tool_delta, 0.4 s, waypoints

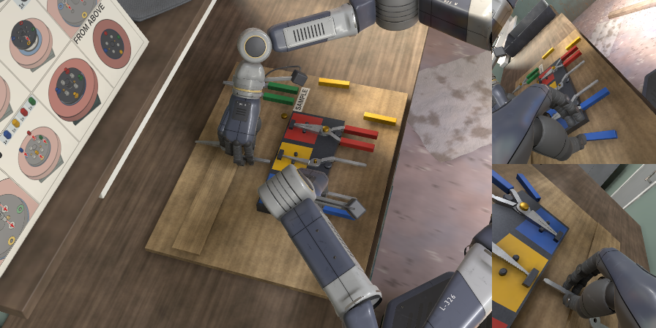R -47 1062 900, 0 100 0, -31 0 -95, 3, tips 15 37 125, 24 54 126, 6 56 125, -10 40 66, -22 39 59. L 73 993 695, 0 100 0, -31 0 -95, 18, tips 15 -30 125, 23 -63 125, 7 -63 126, -10 -40 66, -21 -39 59. Base. Camera 1094, -4 77 64, 100 5 0

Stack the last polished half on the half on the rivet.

R500500486500500500497t502522491i497489495m500491495r500500496l501501496 L500500500500500500501t500500500i500499500r500500500l500500500 B500500500
